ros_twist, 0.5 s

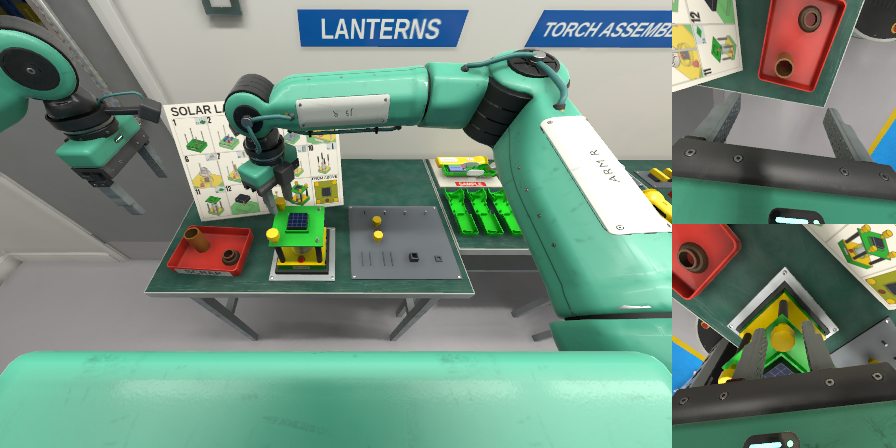R 479 128 146, -1 0 -100, 84 -55 -1, 38. L 446 362 216, 1 0 -100, -100 -1 -1, 90. Base. Head 0 52. Camera 130 3 514, 61 0 -79, 0 -100 0

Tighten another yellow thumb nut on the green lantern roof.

right_twist: {linear: {x: -0.001, y: 0.000, z: 0.000}, angular: {x: -0.01, y: 0.00, z: -1.67}}
right_gripper: {position: 0.000}
left_twist: {linear: {x: 0.000, y: 0.000, z: 0.000}, angular: {x: 0.00, y: 0.00, z: 0.00}}
left_gripper: {position: 0.090}
cmd_vel: {linear: {x: 0.000, y: 0.000}, angular: {z: 0.000}}
head: {pan: 0.00, tilt: 0.00}
